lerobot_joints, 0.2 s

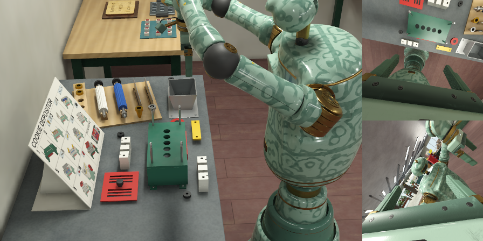R joints 107 55 -76 64 -50 152 -82, 408 -303 552, -62 78 11, 52 50 -69, 110. L joints 129 5 -88 81 164 -124 122, 411 -32 406, 0 0 -100, 0 -100 0, 110. Torso joints 326. Base. Camera 431 1360 1125, 1 -83 -56, -100 1 -2
{"right_j1.pos": 107.1, "right_j2.pos": 54.5, "right_j3.pos": -76.4, "right_j4.pos": 64.0, "right_j5.pos": -50.0, "right_j6.pos": 151.6, "right_j7.pos": -81.8, "right_grip.pos": 100, "left_j1.pos": 129.3, "left_j2.pos": 5.0, "left_j3.pos": -87.5, "left_j4.pos": 80.5, "left_j5.pos": 164.0, "left_j6.pos": -123.9, "left_j7.pos": 122.1, "left_grip.pos": 100, "t1.pos": 325.6, "forward.pos": 0.0, "left.pos": 0.0, "turn_left.pos": 0.0}

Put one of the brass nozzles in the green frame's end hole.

{"right_j1.pos": 108.6, "right_j2.pos": 51.6, "right_j3.pos": -81.8, "right_j4.pos": 66.4, "right_j5.pos": -67.9, "right_j6.pos": 143.9, "right_j7.pos": -75.8, "right_grip.pos": 100, "left_j1.pos": 128.9, "left_j2.pos": 5.0, "left_j3.pos": -87.5, "left_j4.pos": 80.8, "left_j5.pos": 163.5, "left_j6.pos": -123.6, "left_j7.pos": 122.1, "left_grip.pos": 100, "t1.pos": 328.1, "forward.pos": 0.0, "left.pos": 0.0, "turn_left.pos": 0.0}
